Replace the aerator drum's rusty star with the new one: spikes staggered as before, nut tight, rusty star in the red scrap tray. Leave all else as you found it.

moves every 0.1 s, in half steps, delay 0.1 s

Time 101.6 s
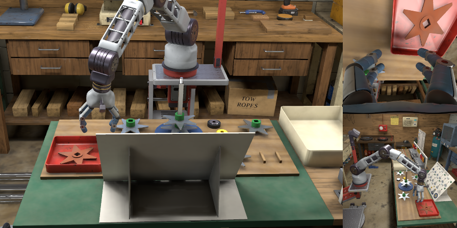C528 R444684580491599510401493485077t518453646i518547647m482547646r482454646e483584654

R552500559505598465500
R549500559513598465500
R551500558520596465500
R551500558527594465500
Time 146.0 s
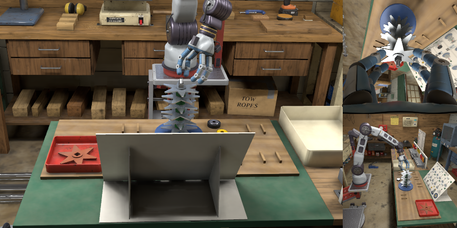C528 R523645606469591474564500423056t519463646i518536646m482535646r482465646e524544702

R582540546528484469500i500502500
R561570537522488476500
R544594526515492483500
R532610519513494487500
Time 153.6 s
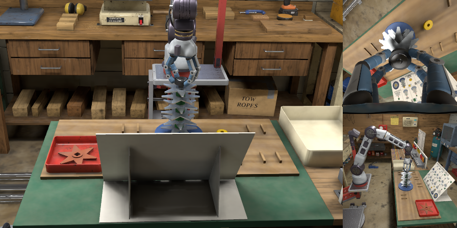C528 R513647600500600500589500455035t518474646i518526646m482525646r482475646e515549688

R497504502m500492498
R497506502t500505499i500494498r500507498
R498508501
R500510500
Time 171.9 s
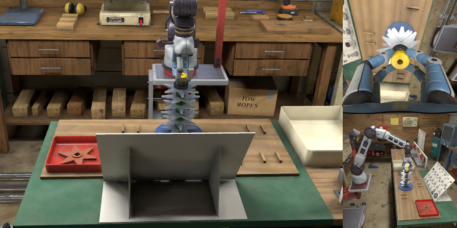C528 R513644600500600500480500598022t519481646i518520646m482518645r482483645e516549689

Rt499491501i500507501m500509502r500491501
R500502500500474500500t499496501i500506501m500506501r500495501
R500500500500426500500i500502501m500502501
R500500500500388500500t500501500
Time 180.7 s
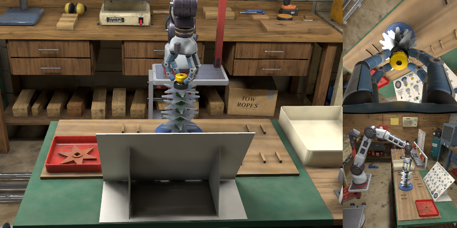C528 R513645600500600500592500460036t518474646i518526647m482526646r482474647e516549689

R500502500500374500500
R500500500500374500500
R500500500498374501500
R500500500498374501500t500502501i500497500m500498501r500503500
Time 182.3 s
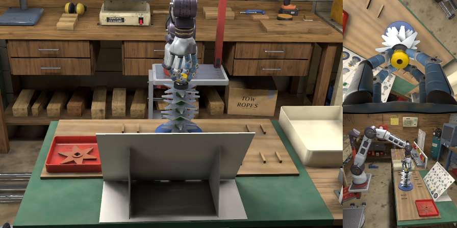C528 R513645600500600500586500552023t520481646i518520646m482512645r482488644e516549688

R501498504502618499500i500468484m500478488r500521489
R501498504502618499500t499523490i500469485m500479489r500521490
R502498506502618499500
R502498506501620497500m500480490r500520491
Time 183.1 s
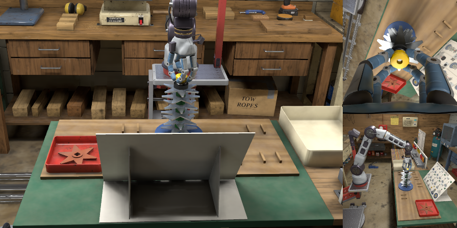C528 R512645600499600500543501410023t520481646i518520646m482512645r482488645e515549688

R507498503499618498500m501481490r501518491
R508498502499620498500
R507498500499620498500
R509498499499618498500
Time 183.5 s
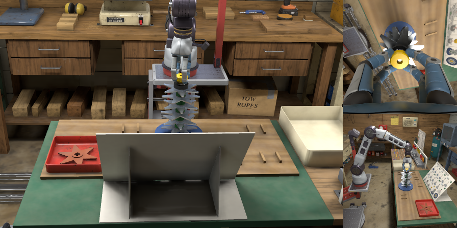C528 R512645601500600500462500408023t520481646i518520646m482512645r482488644e515549688

R508498497499618498500t498523490i501469485m501480490
R508498497499618498500
R507498496499620498500
R507498496500620500500
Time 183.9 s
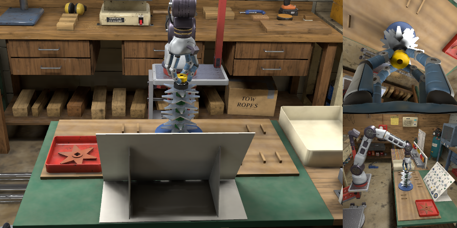C528 R513645601500600500406500466023t519481646i518520646m482512645r482488644e515549689

R506498494500618500500
R506498494500618500500
R504498495499618498500i501468484m501479490r501517492
R503498493500620500500
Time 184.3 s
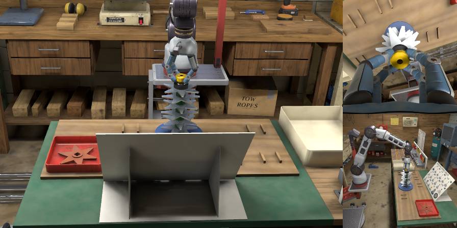C528 R513645601500600501407500537023t519481646i518520646m482512645r482488644e516549689

R501498494500620500500t499514495i501480492m501487495r501511496
R499498496500618500500t500502499i500496499m500498499r500502499
R501498497500600500500t500499500i500500501m500500499r500499500
R499498498500558500500i500501500m500501500
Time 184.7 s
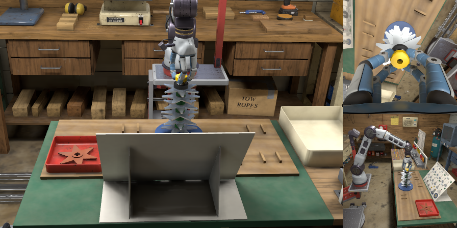C528 R514645601500600500464500593025t519480646i518521647m482513645r482487645e516549689

R499500498500522500500t499500500r500499500
Rt500500499i500500499m500501500r500499500
Rt500497500i500503500m500503500r500495500
Rt500494500i500505500m500511501r500488501
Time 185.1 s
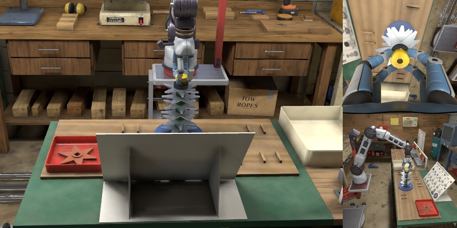C528 R514645600500600500480500598029t519478646i518523647m482515645r482487645e516549688

Ri500506500m500513501r500485502
R497500499500482500500t499498500i500503500m500513501r500486502
R500500500498436501500i500499500m500505501r500495501
R500500500498394501500m500500501r500501500
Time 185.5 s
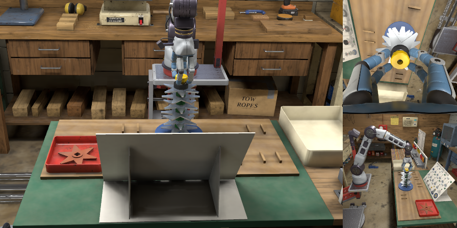C528 R513645600500600500462500593038t518473647i518528647m482528647r482471647e515549688

R500500500500376500500t500501500m500498500
R500500500500374500500
R500500500500374500500
R500498500498374501500
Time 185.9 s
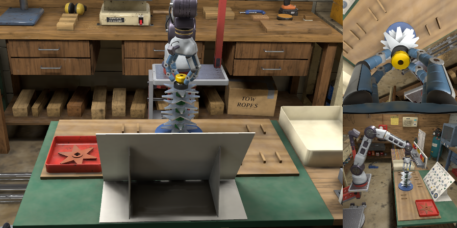C528 R513645600500600500408500540036t518474647i518526647m482526647r482474646e515549688

R500500500498374501500
R500500500500374500500
R500500500500374500500
R500500500500374500500
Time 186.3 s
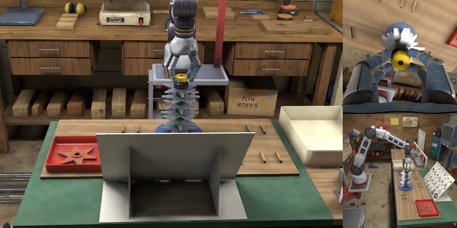C528 R513645600500600500412500453035t518474647i518526647m482526647r482474646e516549689

R500500500498374501500
R499502498500374500500
R500500500500374500500
R500500500500374500500
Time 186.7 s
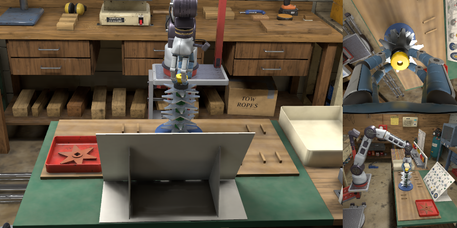C528 R513645600500600500481500402035t518474647i518526647m482526647r482474646e515549688

R501500502498372501500
R500500500498372501500
R500500500500374500500
R500500500500374500500
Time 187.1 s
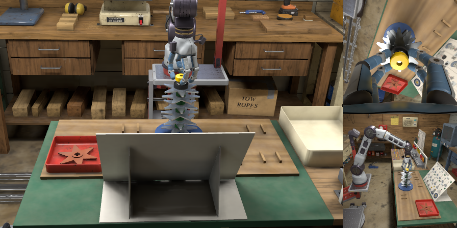C528 R513645600500600500566500425035t518474647i518526647m482526647r482474646e515549689

R500500500498374501500
R500498500498374501500
R500500500499374503500
R500500500501374502500
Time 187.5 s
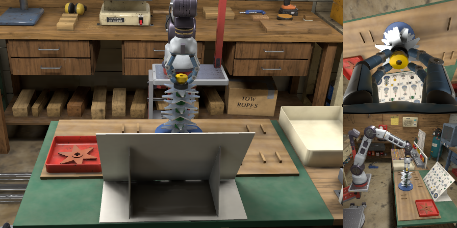C528 R513645600500600500600500504035t518474647i518526647m482526647r482474646e515549689

R500500500500374500500
R500500500500374500500t500503500i500497500m500497500r500502500
R500500500498374501500t500506500i500495500m500494500r500506500
R500500500498392501500t500505500i500495500m500491500r500509500
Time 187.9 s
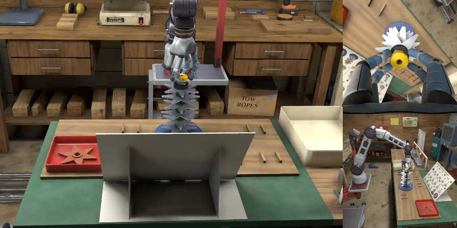C528 R513645600500600500559500581033t518476647i518525647m482525647r482475646e515549688

R500500500500438500500t500505500i500495500m500495500r500504500
R500500500t500499500i500499500m500495500r500505500
R500500500500498500500t500507497i500489496m500490496r500510496
Rt500515494i500478491m500479491r500521491
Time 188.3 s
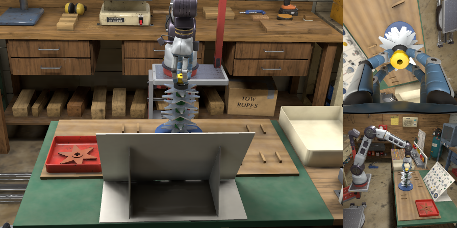C528 R513645600500600500524500597025t518479647i518521647m482518647r482482646e515549688

R500500500500518500500m500482492r500518493
R500498500500560500500t500516493i500477490m500479490r500520491
R500498500500598500500t500519492i500474488m500476488r500524489
R500498500500614500500r500523489
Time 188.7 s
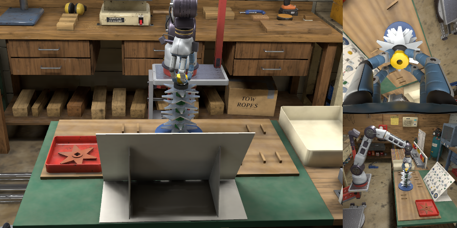C528 R513645600500600500549500587019t519482645i518518646m482515645r482485645e515549688

R500498500502618499500t499519492i500473487m500475488r500525488
R501498502502618499500t499521490i500470485m500473485r500528485
R501498502500618500500t499523488i500468482m500470483r500531483
R501498502500618500500t499524488i500467482m500469482r500532482
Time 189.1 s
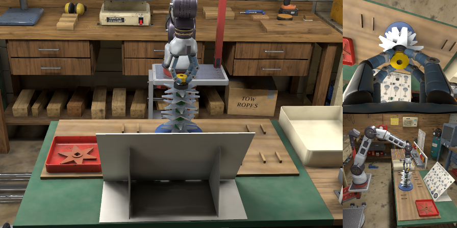C528 R513645600500600500597500522018t519482645i518517645m482514645r482485645e515549688

R501498502499618498500i500468482m500470483r500531482
R501498502501616497500r500531483
R502498503501616497500
R504498502502618499500
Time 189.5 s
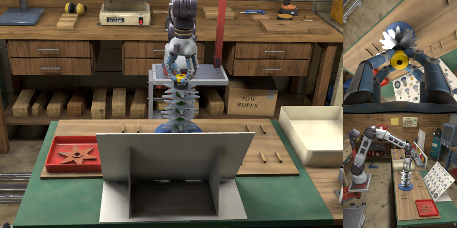C528 R513646600500600500576500435017t519483645i518517645m482514645r482485645e515549688

R504498502500618500500
R504498502500618500500
R504498502499618498500
R506498501501618497500
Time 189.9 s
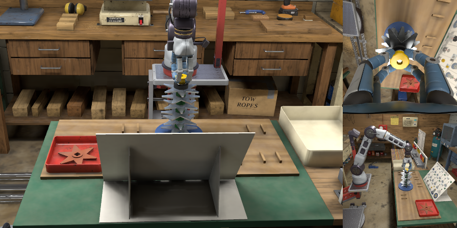C528 R513646600499600500513500401017t519483645i518517645m482514645r482485645e515549688

R506498501501616497500
R504498499500616500500
R504498499500618500500
R506498498499618498500
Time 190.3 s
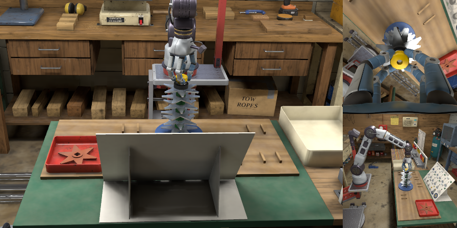C528 R513646600499600500435500424017t519483645i518517645m482514645r482486645e515549688

R506498498499618498500
R505498497499618498500
R505498497500618500500
R505498497500616500500t499522489i501468483m501470484r501529484
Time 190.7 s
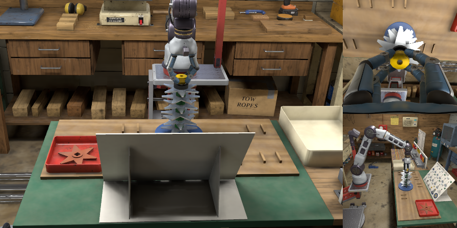C528 R513646601500600500400500497017t519483645i518517645m482514645r482486645e515549688

R503498498499616498500
R503498498499618498500
R502498496500618500500t499514495i500480492m500481492r500519492
R502498496500618500500t500502499i500496499m500497499r500504499
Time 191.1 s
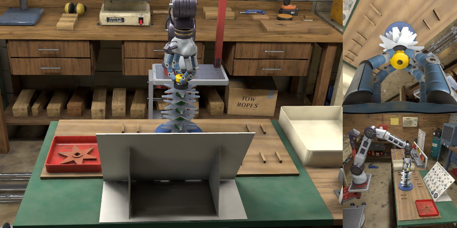C528 R513646601500600500431500572018t519483645i518517645m482514645r482486645e515549688

R502498499500600500500t500499500i500501500m500501500r500499500
R502498499500558500500
Rt500500499
Rt500499500i500500499m500500499r500500499
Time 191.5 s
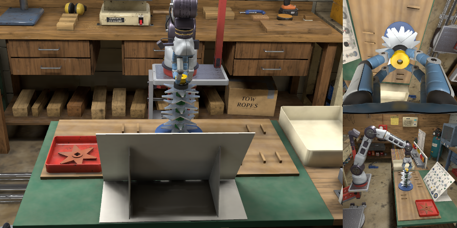C528 R513646600500600500480500598023t519481646i518520646m482517646r482484645e516549688

R500500500t500496500i500502500m500503500r500496500
Rt499493501i500505500m500508500r500491501
Rt499493501i500506500m500509501r500489501
R500500500500486500500t499497501i500506500r500493501
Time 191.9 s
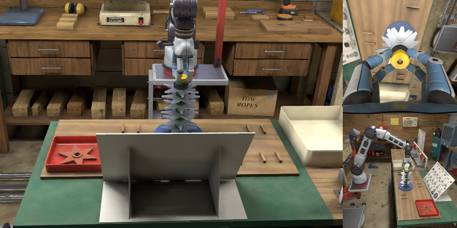C528 R513646600500600500480500598031t519476646i518523646m482522646r482479646e516549688

R500500500500442500500i500502501m500503501r500497501
R500500500500400500500
R500500500500380500500
R500500500500376500500i500499500
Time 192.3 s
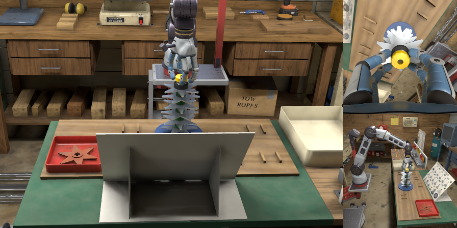C528 R513645600500600500437499578036t518474647i518527647m482527647r482473647e516549688

R500500500497376499500
R500500500497376499500
R500500500500376500500
R500500500501376502500
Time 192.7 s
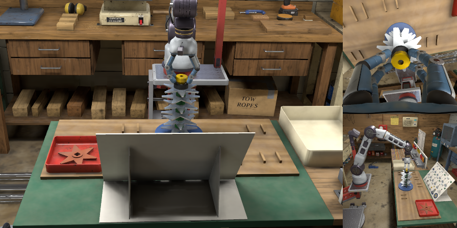C528 R513645600500600500400500501035t518474647i518526647m482526647r482474647e515549689

R500500500500376500500
R500500500500376500500
R500500500500376500500
R500500500498376501500
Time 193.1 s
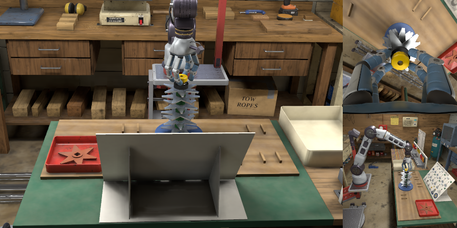C528 R513646600500600500436500423035t518474647i518526647m482526647r482474647e515549688

R500500500498376501500
R500500500500376500500t500502500i500497500m500497500r500503500
R500500500500376500500t500506500i500494500m500494500r500506500
R500500500500392500500t500509500i500491500m500491500r500509500
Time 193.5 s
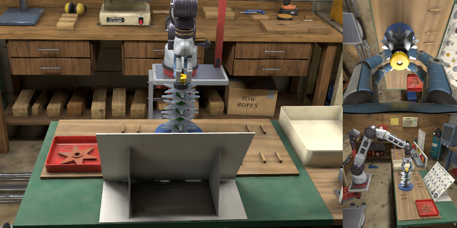C528 R513645600500600500529500404031t518476647i518524647m482524647r482476647e516549688

R500500500500436500500t500511500i500489500m500489500r500511500
R500500500500476500500t500504499i500493498m500493498r500507498
Rt500512494i500481491m500480491r500521491
Rt500521488i500469482m500467482r500534481
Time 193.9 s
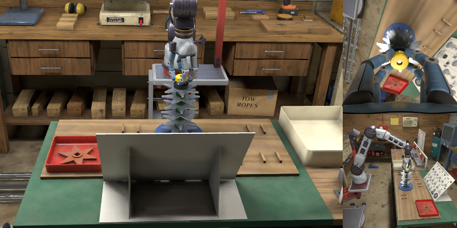C528 R513645600500600500555500417019t518482647i518517647m482520647r482479648e515549688

Rt500525486i500465478m500462477r500539477
R500498500500502500500t499522488m500464479
R500496500500530500500m500465480
R500496500500568500500r500537479
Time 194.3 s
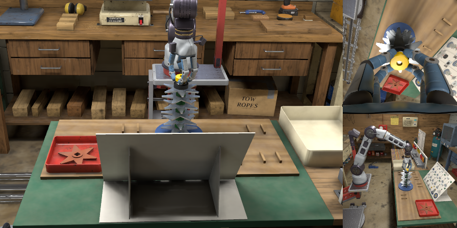C528 R513646600500600500554500416012t519486644i518515645m482516645r482482646e515549688

R500496500500594500500
R500496500500602500500
R501496502499602498500
R501496502499602498500
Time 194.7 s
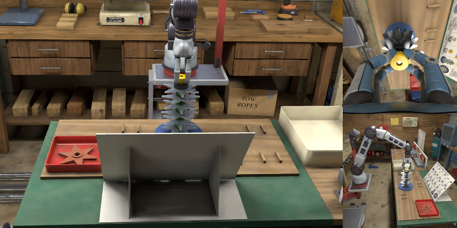C528 R513646600499600500491500400012t519486644i518515645m482517645r482482646e516549688

R501496502501604497500
R501496502502604499500
R501496502502602499500
R502496503500602500500
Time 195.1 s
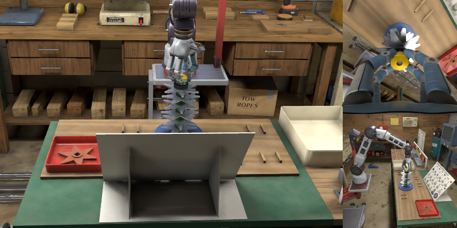C528 R513646600500600500427500432012t519486644i518515645m482517645r482482646e515549688

R502496503499586498500
R504496502499564498500
R504496502500548500500
R504496502500544500500
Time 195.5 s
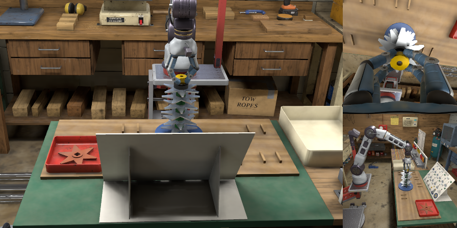C528 R513646600500600500402500481012t519486644i518515645m482517645r482482646e515549688

R504496502500542500500
R504496502499542498500
R504496502499542498500
R504496502499544498500
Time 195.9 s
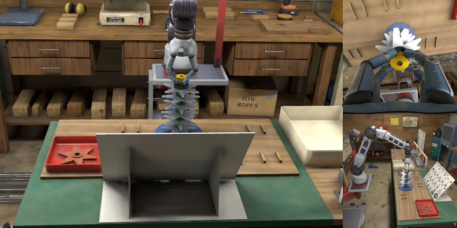C528 R513646600500600500401500511012t519486644i518515645m482517645r482482646e515549688

R504496502500544500500
R504496502500544500500
R504496499500542500500
R504496499499542498500
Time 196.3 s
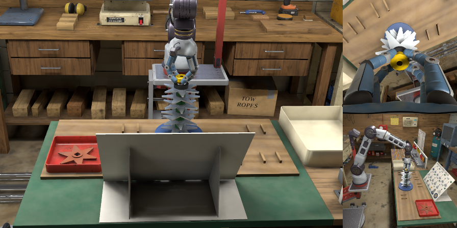C528 R513646600499600500409499541012t519486644i518515645m482517645r482482646e515549688

R506496501499542498500t499520490i501467480m501465480r501536478
R504496502499544498500
R504496499500544500500
R504496499500544500500
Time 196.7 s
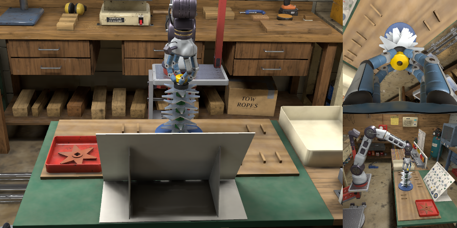C528 R513646600500600500428500569012t519486644i518515645m482516645r482483645e515549688

R504496499500544500500
R504496499499544498500
R504496499499536498500i501467480m501465480r501535479
R504496499499526498500
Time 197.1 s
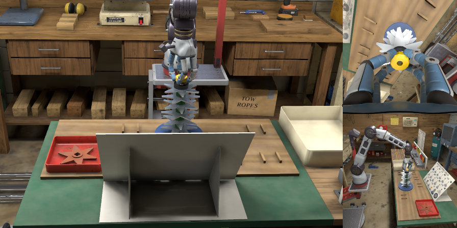C528 R513646600500600500448500585012t519486644i518515645m482516645r482484645e515549688

R504496499500520500500i501467481m501466481r501534480
R500500500500496500500i501467480m501466480r501534480
Ri501467480m501466480r501534480
Rt498520490i501467480m501466481r501534480
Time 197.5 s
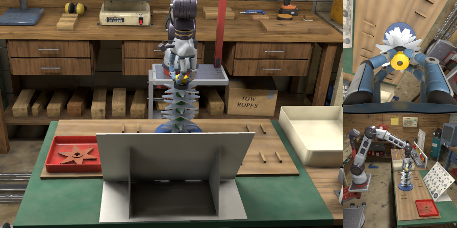C528 R513646600499600500450500587012t520486644i518515645m482516645r482484645e515549688

Ri501467480m501467481r501534480
Ri501467480m501467481r501534480
Rt499513494i501477489m501477490r501524489
Rt500503499i500494498m500494498r500506498
Rt500499500i500500501m500500501r500499500
Ri500501500m500501500
hold
Rt500500499i500500499m500500499r500500499
Rt500497500i500502500m500503500r500497500
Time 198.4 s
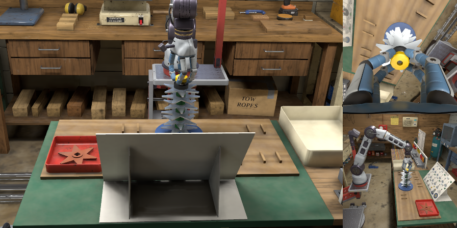C528 R513646600500600500451500587017t520484645i518518645m482519645r482481646e515549688

Rt499490501i500509500m500508500r500492500
Rt499487502i500511501m500511501r500490501
Rt499491502r500493501
Ri500504501m500503501r500497501
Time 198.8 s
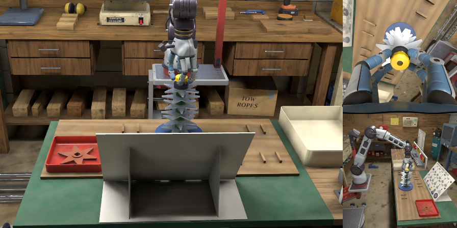C528 R513646600500600500451500587036t519473646i518526646m482527646r482474646e515549688

hold
R500494500t500497500i500503500m500502500r500497500
R500478500t500494500i500506500m500506500r500493500
R501454504t500491500i500509500m500510500r500490500
